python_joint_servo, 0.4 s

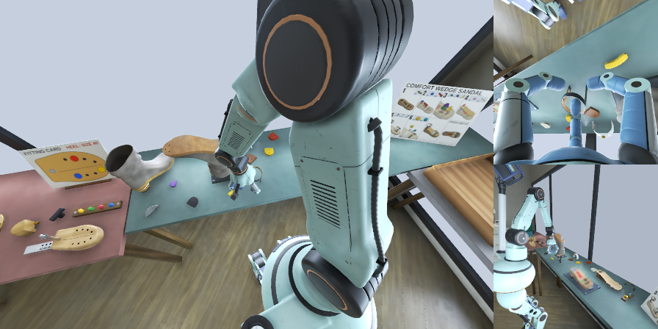R joints -18 19 131 -25 32 19, 314 62 95, -5 -21 -98, 92 36 -12, 36, tips 0 -26 133, 23 13 133, -22 13 133. Torso joints 279. Base. Camera 37 183 717, 51 -21 -84, -38 -93 0
arm.servo_j([-0.320, 0.331, 2.285, -0.435, 0.558, 0.325])
arm.gripper.move(0.036)
arm.move_thumb(0.000, -0.026, 0.133)
arm.move_index(0.023, 0.013, 0.133)
arm.move_middle(-0.022, 0.013, 0.133)
torso.move(0.279)
base.move(0.000, 0.000, 0.000)

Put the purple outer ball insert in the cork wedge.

arm.servo_j([-0.536, 0.428, 2.095, -0.298, 0.645, 0.165])
arm.move_index(0.023, 0.014, 0.133)
arm.move_middle(-0.022, 0.013, 0.132)
